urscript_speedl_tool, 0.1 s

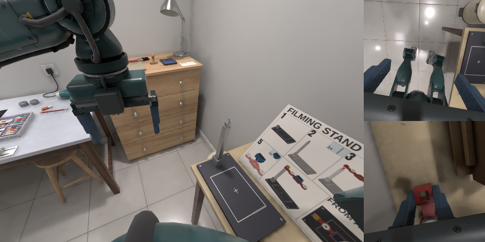R 704 538 35, 17 98 -11, -91 11 -40, 28. L -115 210 217, 0 100 0, 98 0 22, 110. Base. Camera 1336, 0 64 77, 100 0 0

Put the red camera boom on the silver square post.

speedl(in_tool([0.000, 0.000, 0.000, 0.00, 0.00, 0.00]), a=5) # right
rq_move(252) # right
speedl(in_tool([0.000, 0.000, 0.000, 0.00, 0.00, 0.00]), a=5) # left
rq_move(0) # left
set_base([0.000, 0.000, 0.00])
